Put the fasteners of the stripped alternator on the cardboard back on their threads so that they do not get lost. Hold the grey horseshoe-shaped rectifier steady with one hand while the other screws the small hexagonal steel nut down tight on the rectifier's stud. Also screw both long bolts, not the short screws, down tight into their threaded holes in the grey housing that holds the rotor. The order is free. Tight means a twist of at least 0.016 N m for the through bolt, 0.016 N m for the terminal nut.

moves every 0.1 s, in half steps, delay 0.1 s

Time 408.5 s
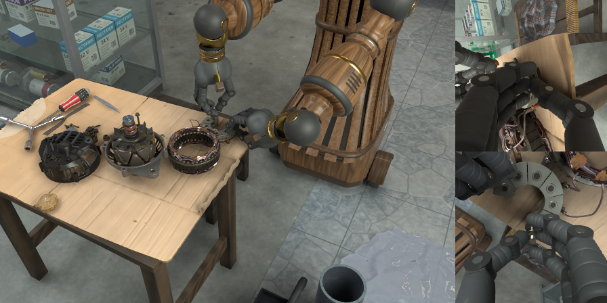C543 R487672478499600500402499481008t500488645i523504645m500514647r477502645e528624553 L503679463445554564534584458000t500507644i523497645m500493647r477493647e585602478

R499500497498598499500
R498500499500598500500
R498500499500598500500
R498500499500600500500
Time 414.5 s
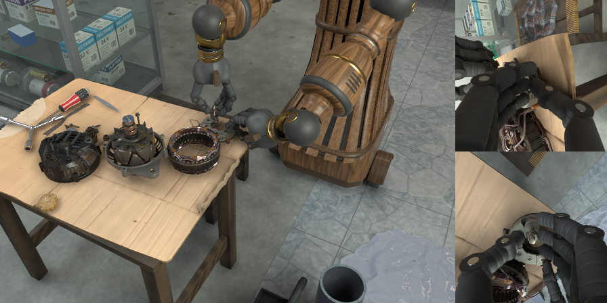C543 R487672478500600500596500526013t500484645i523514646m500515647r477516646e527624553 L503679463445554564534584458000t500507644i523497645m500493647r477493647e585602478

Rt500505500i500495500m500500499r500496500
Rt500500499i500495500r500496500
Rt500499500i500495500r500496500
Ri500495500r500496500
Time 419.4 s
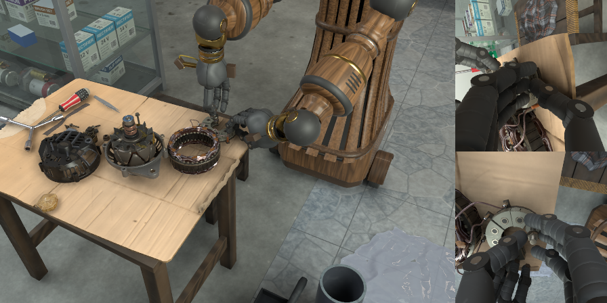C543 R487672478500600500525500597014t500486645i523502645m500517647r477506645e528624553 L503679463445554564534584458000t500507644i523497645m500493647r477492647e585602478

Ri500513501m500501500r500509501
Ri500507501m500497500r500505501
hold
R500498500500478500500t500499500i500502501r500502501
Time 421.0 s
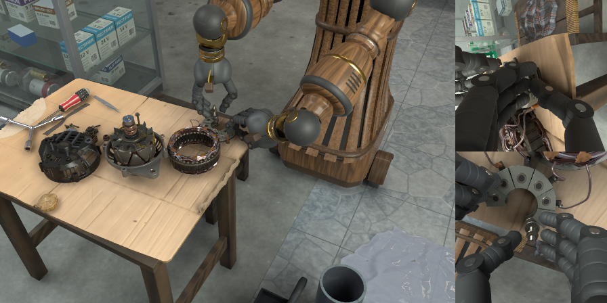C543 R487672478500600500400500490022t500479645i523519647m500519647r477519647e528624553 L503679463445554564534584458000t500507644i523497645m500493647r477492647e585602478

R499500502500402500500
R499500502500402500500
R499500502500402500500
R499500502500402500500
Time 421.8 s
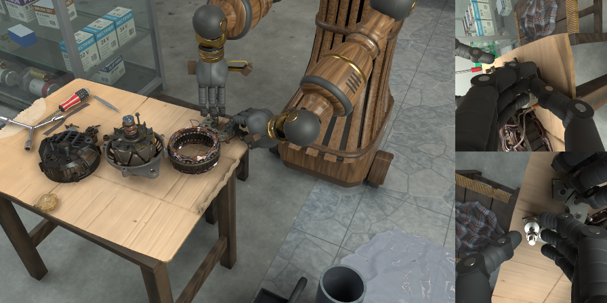C543 R487672479500600500505500400022t500479645i523519647m500519647r477519647e528624553 L503679463445554564534584458000t500507644i523497645m500493647r477492647e585602478

R498500499500402500500
R498500499500402500500
R498500499499402502500
R498500499499402502500
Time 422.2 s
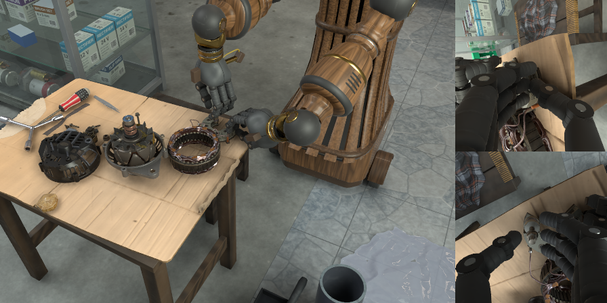C543 R487672478500600500572500431022t500479645i523519647m500519647r477519647e527624553 L503679463445554564534584458000t500507644i523497645m500493647r477492647e585602478

R501500498500402500500
R501498498500402500500
R501498498500406500500
R500500500502440501500
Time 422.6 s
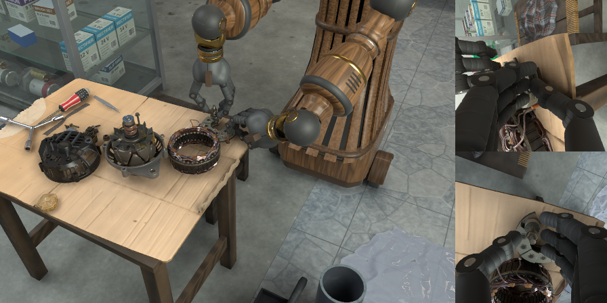C543 R487672478500600500600500499022t500479645i523519647m500519647r477519647e527624553 L503679463445554564534584458000t500507644i523497645m500493647r477492647e585602478

R500500500500478500500
R500500500500496500500
hold
Rt500504500i500497500m500496500r500497500
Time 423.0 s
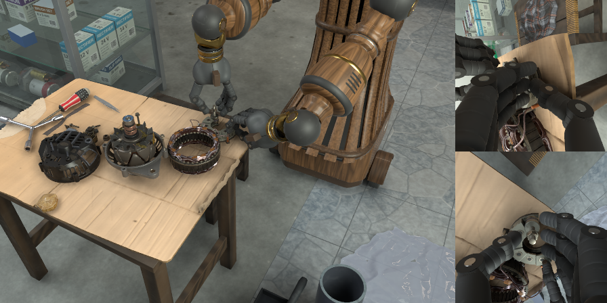C543 R487672478500600500596500527022t500479645i523519647m500519647r477519647e527624553 L503679463445554564534584458000t500507644i523497645m500493647r477492647e585602478

Rt500505500i500495500m500495500r500495500
Rt500505500i500495500m500494500
Rt500505500i500495500m500494500r500495500
Rt500505500i500495500m500499500r500495500
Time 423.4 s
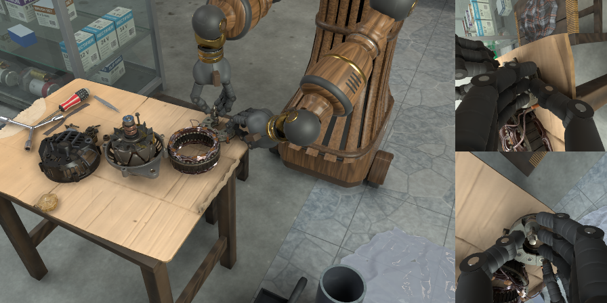C543 R487672478500600500596500526013t500484645i523514647m500515647r477515647e527624553 L503679463445554564534584458000t500507644i523497645m500493647r477492647e585602478

Rt500505500i500495500r500495500
Rt500501500i500495500r500495500
Ri500495500r500495500
Ri500495500r500495500
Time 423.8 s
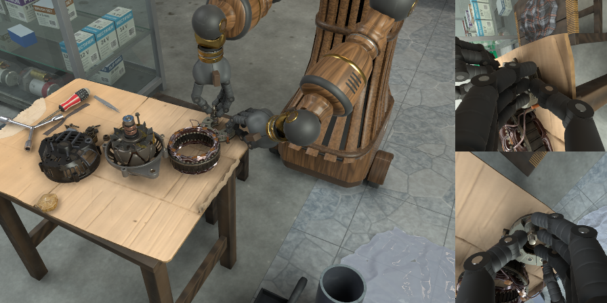C543 R486672478500600500596500526011t500486645i523509647m500515647r477509647e527624553 L503679463445554564534584458000t500507644i523497645m500493647r477492647e585602478

Rt500504498i500499499m500497499r500500499
Rt500507498i500499499m500496499r500499499
Rt500510496i500498498m500494498r500498498 Lt500499500i500499500r500504499
R500498500500504500500
R500498500500538500500m500493497 Lt500497499i500501500r500505499
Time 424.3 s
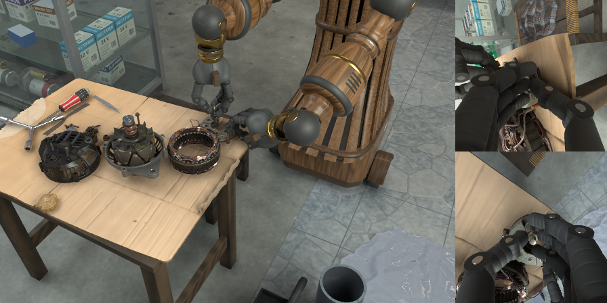C543 R486672478500600500596500526008t500488645i523505646m500515647r477506646e527624553 L503679463445554564534584458000t500507644i523497645m500493647r477492647e585602478

R500500500500578500500t500507497m500492497 Li500501500
R500500500500594500500 Lr500505498
R500498500500598500500
R502498501500598500500
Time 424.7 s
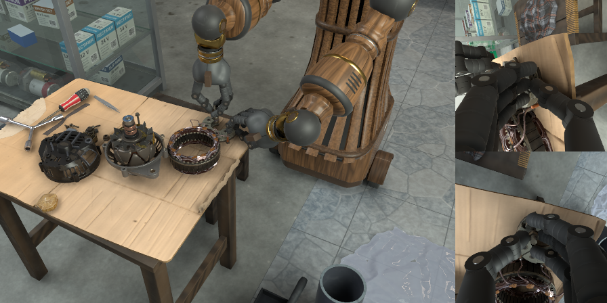C543 R486672478500600500598500478008t500489644i523504645m500515647r477504645e527624553 L503679463445554564534584458000t500507644i523497645m500493647r477492647e586602478

R502500501500598500500
R502500501500598500500
R502500501500598500500
R503500499500598500500
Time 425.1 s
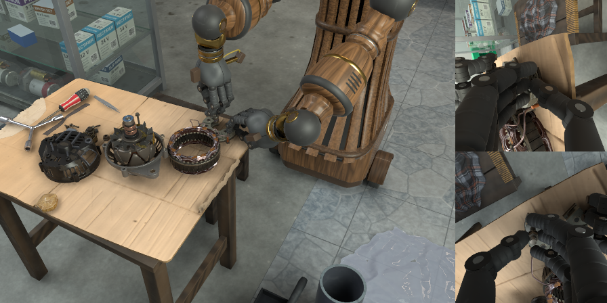C543 R487672479500600500556500417008t500489644i523504645m500515647r477504645e527624553 L503679463445554564534584458000t500507644i523497645m500493647r477492647e586602478

R501498498499598502500
R501498498499598502500
R503500499498600499500
R503500499498600499500
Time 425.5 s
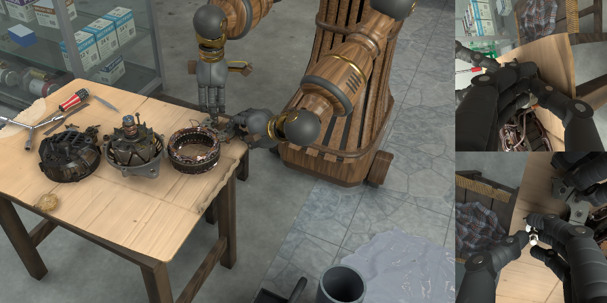C543 R487672479499600500484500401008t500489644i523504645m500515647r477504645e528624553 L503679463445554564534584458000t500507644i523497645m500493647r477493647e586602478

R500500500500598500500
R501500498500598500500
R501498498500598500500
R501498498500598500500
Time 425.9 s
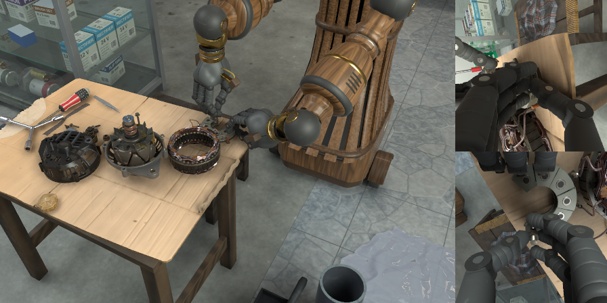C543 R487673478500600500420500440008t500489644i523504645m500515647r477504645e528624553 L503679463445554564534584458000t500507644i523497645m500492647r477493647e586602478

R500500500500598500500
R500500500500598500500
R500500500500598500500
R500498500500598500500
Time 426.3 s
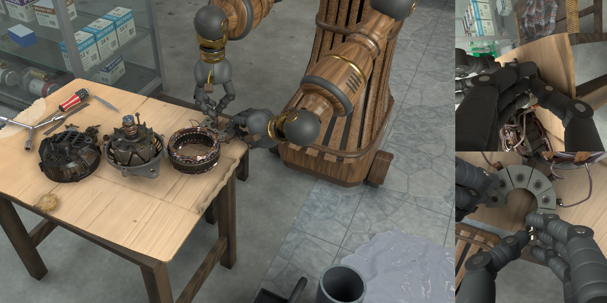C543 R487673478500600500401500511008t500489644i523504645m500515647r477504645e528624553 L503679463445554564534584458000t500507644i523497645m500492647r477493647e585602478

R498498499500598500500 Lm500505498
R498500499498600499500
R498500499498600499500
R498498499500598500500
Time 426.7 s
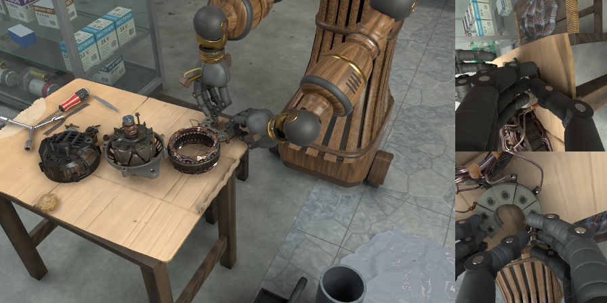C543 R487673478500600500436500577008t500489644i523504645m500515647r477504645e528624553 L503679463445554564534584458000t500506644i523497645m500493647r477492647e585602478

R498498499500598500500
R500500500500598500500 Lt500499500i500499501m500504499r500504499
R499500502500582500500
R500498500500544500500 Lt500497498i500500499m500505498r500505498
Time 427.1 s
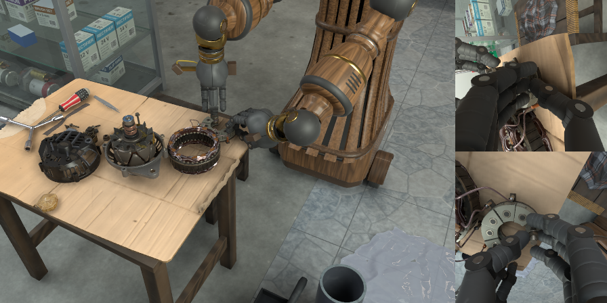C543 R487673478500600500506500600008t500489644i523504645m500515647r477504645e528624553 L503679463445554564534584458000t500507644i523497646m500492647r477492647e585602478

R500498500 Li500501499r500505498
Lt500497498
Lt500497499
Rt500504499m500495498
Rt500501500m500499500
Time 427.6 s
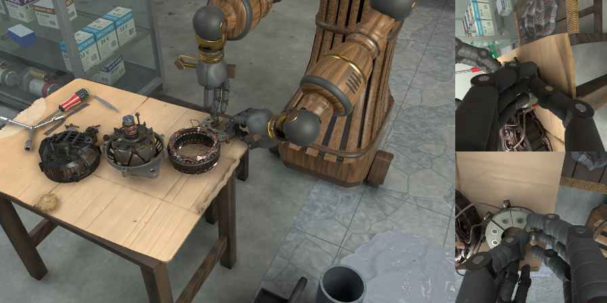C543 R487673478500600500525500597009t500489645i523504645m500516647r477504645e528624553 L503679463445554564534584458000t500507644i523497645m500493647r477492647e585602478

Rt500499500i500501500m500501500r500501500
Rt500498500i500503500m500502500r500503500
R500500500t500496499i500505500m500504499r500505500
Rt500493500i500510501m500506500r500509501
Rt500493500i500511501m500504500r500510501
Rm500501500r500509502
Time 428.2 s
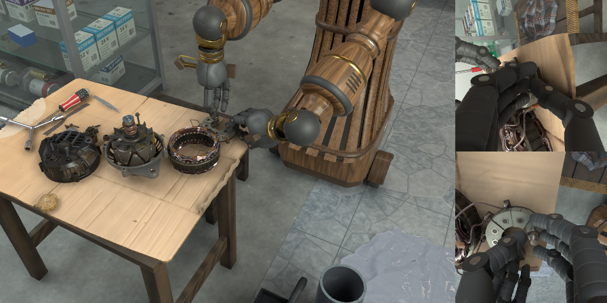C543 R487673478500600500525500597017t500485644i523509645m500519647r477509645e528624553 L503679463445554564534584458000t500507644i523497645m500493647r477492647e585602478

Rt500497500i500506501m500498500
hold
R500500500500484500500r500502500
R500500500500446500500
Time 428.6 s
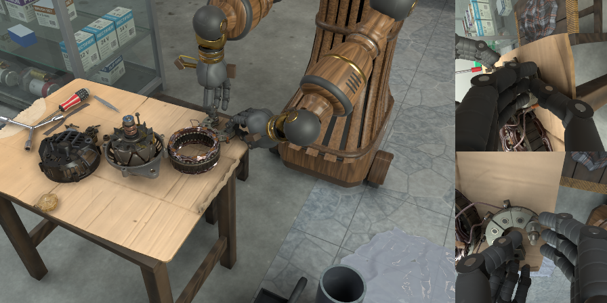C543 R487673478500600500525500597022t500480645i523518646m500520647r477518647e528624553 L503679463445554564534584458000t500506644i523497645m500493647r477492647e585602478

R502500501500414500500
R502500501500404500500
R502498501500402500500
R502498501500402500500
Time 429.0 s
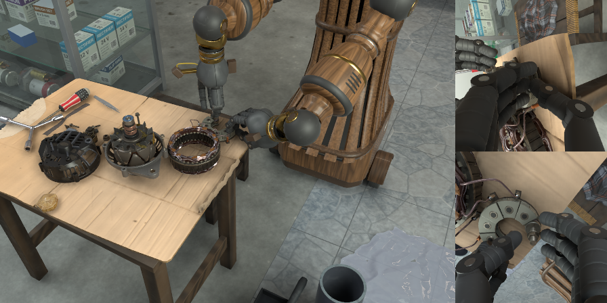C543 R487673478500600500470500595022t500480645i523519646m500519647r477519646e528624553 L503679463445554564534584458000t500507644i523497645m500493647r477492647e585602478

R502500501500402500500
R502500501500402500500
R502500501500402500500
R499500502500402500500
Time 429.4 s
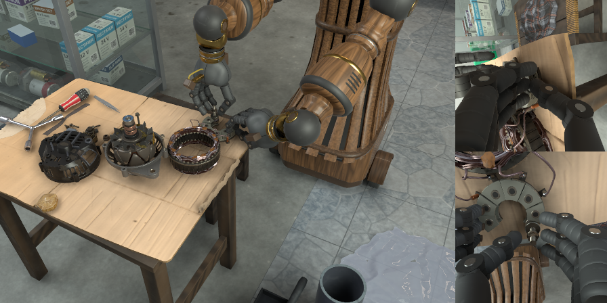C543 R487673478500600500412500548022t500480645i523519646m500519647r477519646e528624553 L503679463445554564534584458000t500506644i523497645m500493647r477492647e585602478

R499500502500402500500
R499500502500402500500
R501500503500402500500
R499498502500400500500
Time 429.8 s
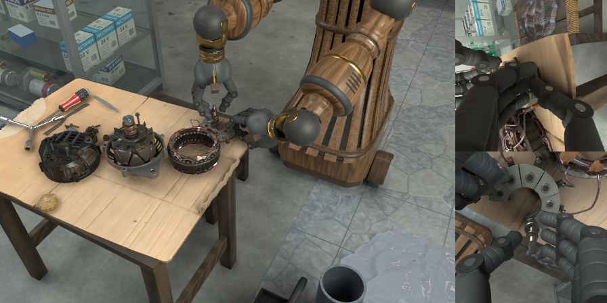C543 R487673478500600500403500475022t500480645i523519646m500519647r477519646e528624553 L503679463445554564534584458000t500507644i523497645m500493647r477492647e585602478

R499498502500400500500
R499500502500402500500
R499500502500402500500
R498500499500402500500
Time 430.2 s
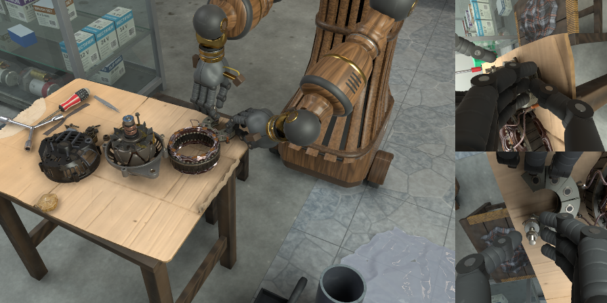C543 R487673479500600500447500415022t500480645i523519646m500519647r477519646e528624553 L503679463445554564534584458000t500506644i523497645m500493647r477492647e585602478

R498500499500402500500
R497500501500402500500
R497500501500402500500
R498500499500402500500
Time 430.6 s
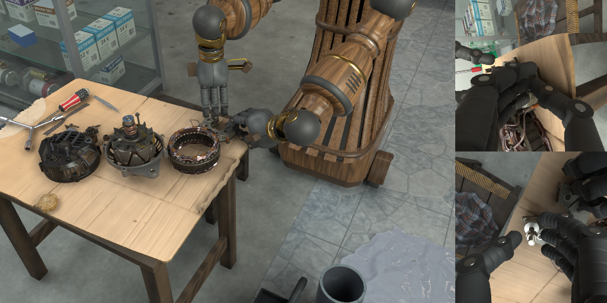C543 R487673479500600500520500402022t500480645i523519646m500519647r477519646e528624553 L503679463445554564534584458000t500506644i523497645m500493647r477492647e585602478

R499500497499402502500
R498498499499402502500
R500498500500402500500
R501500498502402501500
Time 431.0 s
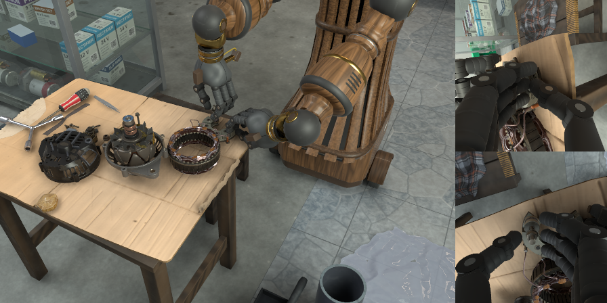C543 R487673478500600499582500443022t500480645i523519646m500519647r477519646e528624553 L503679463445554564534584458000t500506644i523497645m500493647r477492647e585602478

R499500497502402501500
R499500497500402500500
R500500500500432500500
R500500500500472500500
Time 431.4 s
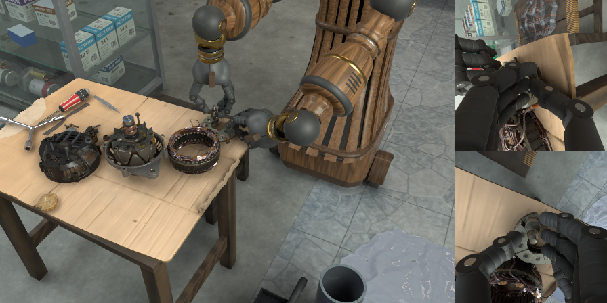C543 R487673478500600500599500515022t500480645i523519646m500519647r477519646e527624553 L503679463445554564534584458000t500506644i523497645m500493647r477492647e585602478

hold
hold
Rt500501500i500499500m500497499r500499500
Rt500505500i500496500m500494499r500495500
Rm500495500
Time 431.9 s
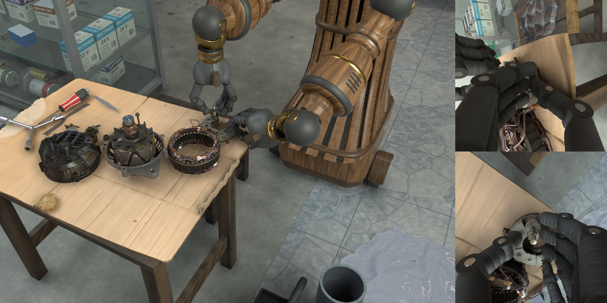C543 R487673478500600500596500527020t500480645i523518646m500518647r477519646e527624553 L503679463445554564534584458000t500506644i523497645m500493647r477492647e585602478

Rt500505500i500496500m500496500r500495500
Rt500505500i500496500m500501500r500495500
Rt500505500i500496500r500495500
Rt500505500i500496500r500495500
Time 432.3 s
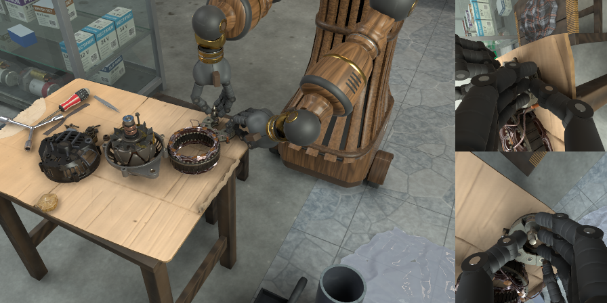C543 R487673478500600500596500527012t500486645i523513646m500516647r477512647e527624553 L503679463445554564534584458000t500506644i523497645m500493647r477492647e585602478

Rt500505500i500496500r500495500
Rt500499500i500496500r500495500
Ri500495500r500495500
Ri500495500
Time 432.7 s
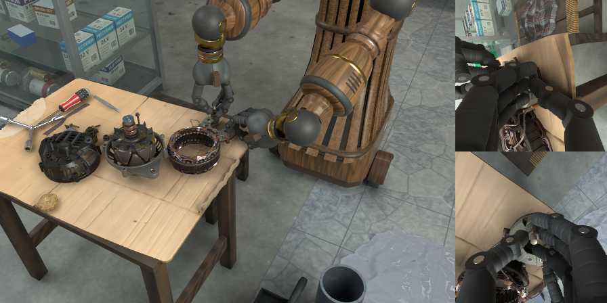C543 R486673478500600500596500527011t500488645i523509646m500517647r477507647e527624553 L503679463445554564534584458000t500506644i523497645m500493647r477492647e585602478

Rt500503499i500501500m500499500r500500499
Rt500506498i500500499m500497499r500499499
Rt500509497i500499499m500495499r500498499
R500498500500502500500t500509497i500497499r500497499
R500498500500530500500m500495498
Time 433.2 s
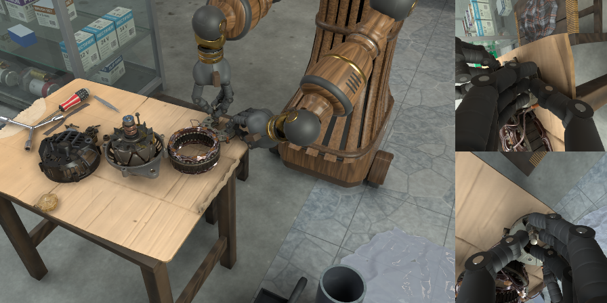C543 R486673478500600500596500527009t500489645i523506646m500516647r477504646e527624553 L503679463445554564534584458000t500507644i523497645m500493647r477492647e585602478

R501500503500570500500m500494498
R501500503500592500500m500493497
R502500501500598500500m500493498r500499500
R502500501500598500500
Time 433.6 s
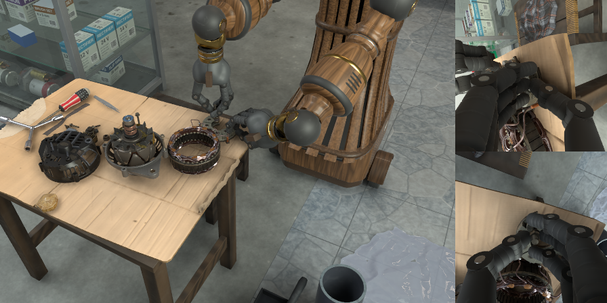C543 R486673478500600500598500482008t500491644i523504645m500517647r477502645e527624553 L503679463445554564534584458000t500507644i523497645m500493647r477492647e586602478

R502500501498598499500
R503500499498598499500
R503500499500598500500
R503500499500600500500
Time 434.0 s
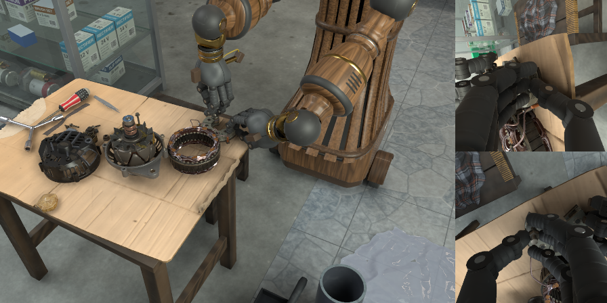C543 R487673479500600500559500419008t500490645i523504645m500516647r477501645e528624554 L503679463445554564534584458000t500507644i523497645m500493647r477492647e586602478

R503500499500600500500
R504500498498598499500
R502500497498598499500
R501498498500598500500
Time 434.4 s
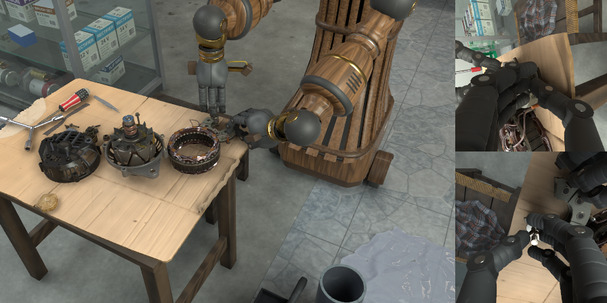C543 R487673479500600500487500401008t500490645i523504645m500516647r477501645e528624554 L503679463445554564534584458000t500507644i523497645m500493647r477493647e586602478

R501498498500598500500
R502500497500598500500t500508497i500499500
R501500498500598500500r500499500
R501500498500598500500t500507497m500493498
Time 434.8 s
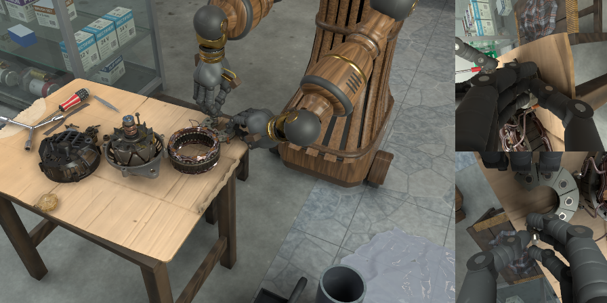C543 R487673479500600500422500437008t500491645i523504645m500517647r477501645e528624553 L503679463445554564534584458000t500507644i523497645m500493647r477493647e586602478

R501500498500598500500
R499500497500598500500
R498500499500598500500
R498500499500600500500
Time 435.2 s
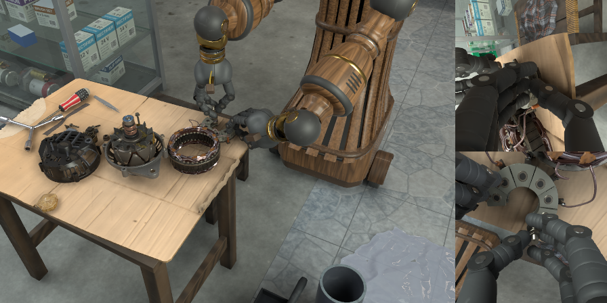C543 R488673478500600500400500507008t500491645i523503645m500517647r477500645e528624553 L503679463445554564534584458000t500507644i523497645m500493647r477493647e586602478

R497500501500600500500
R499500502500598500500
R499500502500598500500 Lt500498499
R499500502500598500500 Lt500499500i500499501m500503499r500504499
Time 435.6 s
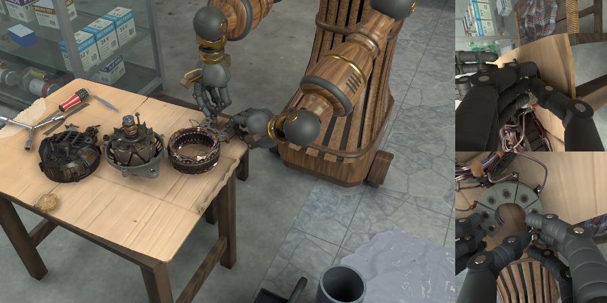C543 R487673478500600500433500574008t500491645i523503645m500517647r477500645e528624553 L503679463445554564534584458000t500507644i523497645m500493647r477492647e585602478

R497500501500598500500
R497500501500598500500
R500500500500590500500
R500500500500552500500
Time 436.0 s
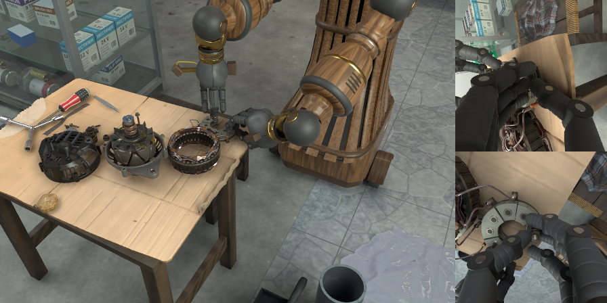C543 R487673478500600500502500600008t500491645i523503645m500517647r477500645e528624553 L503679464445554564534584458000t500507644i523496646m500492647r477491648e585602478

R500500500500516500500m500491497
hold
hold
Rt500505498m500494498
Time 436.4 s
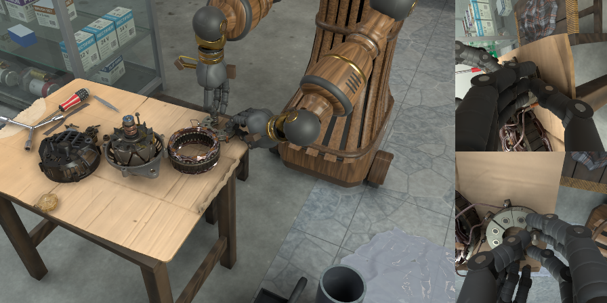C543 R487673478500600500525500597008t500491645i523503645m500517647r477500645e528624553 L503679464445554564534584458000t500507644i523496646m500492647r477492648e585602478

Rt500501500m500498500
Rt500499500i500501500m500501500r500501500
Rt500498500i500503500m500502500r500503500
Rt500496500i500504500m500503500r500504500
Rt500495499i500506500m500504499r500506500
Rt500491500i500512501m500507499r500515501
Rt500492500i500511501m500504499r500514501
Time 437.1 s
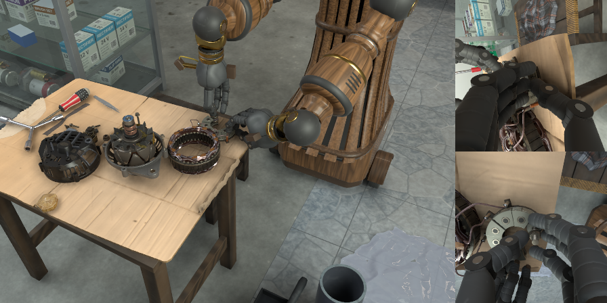C543 R487673478500600500525500597015t500487645i523507645m500520647r477504645e528624553 L503679464445554564534584458000t500507644i523496646m500492647r477492648e585602478

Ri500508501m500499500r500511501
Ri500504501m500495500
R500498500500490500500
R500498500500454500500
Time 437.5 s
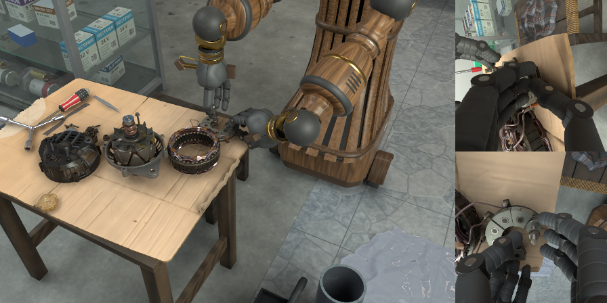C543 R487673478500600500525500597024t500480645i523517646m500522646r477518646e528624553 L503679463445554564534584458000t500507644i523496646m500492647r477492648e585602478

R502500501500418500500i500501500
R502500501500404500500
R502500501500402500500
R502500501500402500500
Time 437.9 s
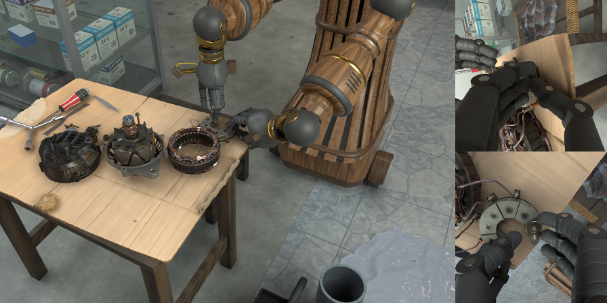C543 R487673478500600500473500596022t500480645i523519647m500519646r477519646e528624553 L503679463445554564534584458000t500507644i523496646m500492647r477492648e585602478

R502500501500402500500
R502498501500402500500
R502498501500402500500
R500500500500402500500
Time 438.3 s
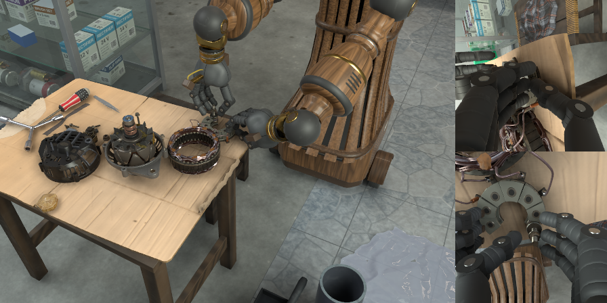C543 R487673478500600500414500552022t500480645i523519647m500519646r477519646e528624553 L503679463445554564534584458000t500507644i523496646m500492647r477492648e585602478

R499500502500402500500
R499500502500402500500
R501500503500402500500
R501500503500402500500
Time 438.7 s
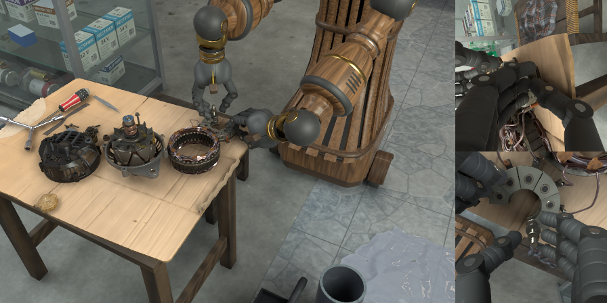C543 R487673478500600500402500479022t500480645i523519647m500519646r477519646e528624553 L503679463445554564534584458000t500507644i523496646m500492647r477492648e585602478

R499500502500402500500
R497500501500402500500
R497500501500400500500
R500498500500400500500
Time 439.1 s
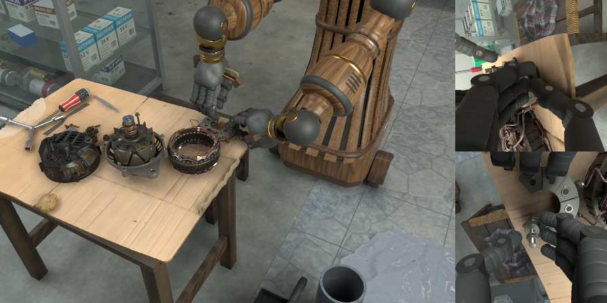C543 R487673479500600500444500417022t500480645i523519647m500519646r477519646e528624553 L503679463445554564534584458000t500507644i523496646m500492647r477492648e585602478

R500498500500402500500
R497500501500402500500
R497500501500402500500
R498500499500402500500
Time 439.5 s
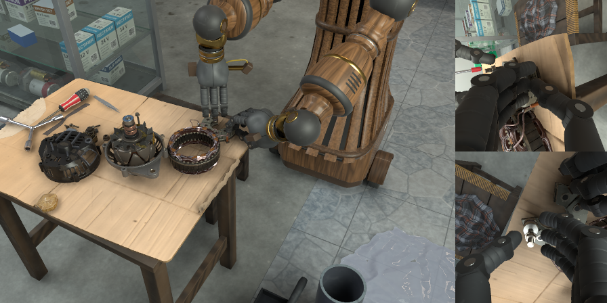C543 R487673479500600500517500401022t500480645i523519647m500519646r477519646e528624554 L503679463445554564534584458000t500507644i523496646m500492647r477492648e585602478

R498500499500402500500
R498500499500402500500
R498498499500402500500
R499498497500402500500
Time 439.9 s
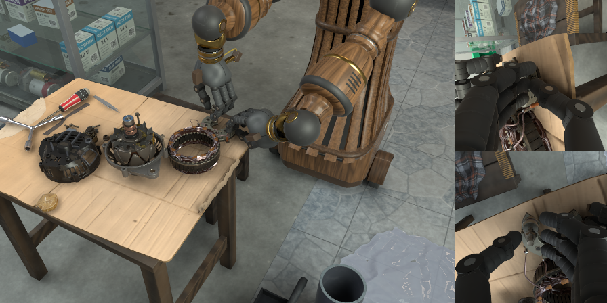C543 R487673478500600500580500440022t500480645i523519647m500519646r477519646e527624553 L503679463445554564534584458000t500507644i523496646m500492647r477492648e585602478

R501500498499402502500
R501500498499402502500
R500500500502424501500
R500500500502464501500
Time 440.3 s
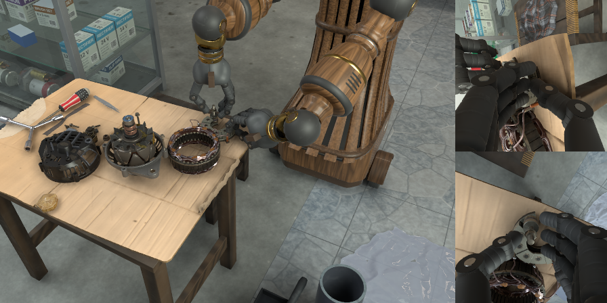C543 R487673478500600499599500511022t500480645i523519647m500519646r477519646e527624553 L503679463445554564534584458000t500507644i523496646m500492647r477492648e585602478

hold
hold
Rt500504500i500496500m500497500r500497500
Rt500505500i500495500m500496500r500496500
Ri500495500m500496500
